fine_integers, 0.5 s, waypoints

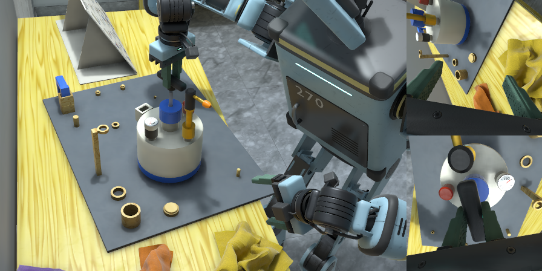R 404 -277 1115, 0 -1 -100, 100 6 0, 22. L 459 106 1034, -7 -78 -62, 5 62 -79, 90. Base. Camera 1127 541 1911, -54 -52 -67, -73 68 6
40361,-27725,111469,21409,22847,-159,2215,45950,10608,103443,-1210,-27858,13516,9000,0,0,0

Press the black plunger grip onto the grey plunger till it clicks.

40543,-27679,111036,21498,22909,260,22,45936,10610,103467,-1212,-27857,13517,9000,-10,-10,0
